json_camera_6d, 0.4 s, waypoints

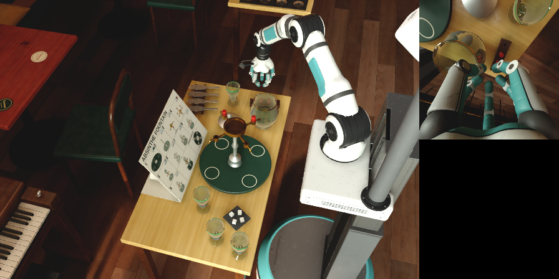R 250 -279 1996, 6 65 76, 70 -57 44, 28, tips 0 -22 147, 21 -7 147, 13 18 147, -13 17 147, -21 -6 147. Base. Camera 1609, -5 -62 -78
{"arm": {"position": [0.250, -0.279, 1.996], "rotation": [-0.716, -0.500, 0.488, 0.696, -0.570, 0.437], "gripper": 0.028, "thumb": [0.000, -0.022, 0.147], "index": [0.021, -0.007, 0.147], "middle": [0.013, 0.018, 0.147], "ring": [-0.013, 0.017, 0.147], "little": [-0.021, -0.006, 0.147]}, "base": [0.000, 0.000, 0.000]}

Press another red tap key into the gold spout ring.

{"arm": {"position": [0.301, -0.259, 2.089], "rotation": [-0.555, -0.629, 0.544, 0.830, -0.454, 0.322], "gripper": 0.028, "thumb": [0.000, -0.022, 0.146], "index": [0.021, -0.007, 0.147], "middle": [0.013, 0.018, 0.146], "ring": [-0.012, 0.017, 0.147], "little": [-0.020, -0.006, 0.147]}, "base": [0.000, -0.001, 0.000]}
